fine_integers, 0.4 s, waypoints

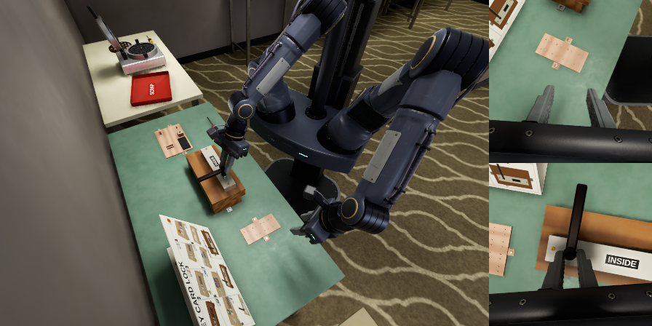R 430 -112 148, 37 -6 -93, -15 -99 0, 16. L 466 194 151, -3 -50 -86, -100 6 0, 44. Base. Camera 805 262 783, -51 -40 -76, -60 80 -1
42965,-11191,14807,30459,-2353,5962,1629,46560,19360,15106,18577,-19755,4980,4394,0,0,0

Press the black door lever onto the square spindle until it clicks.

42792,-11187,13964,30465,-2363,6073,31,46560,19374,15103,18584,-19763,4969,4394,-20,7,1
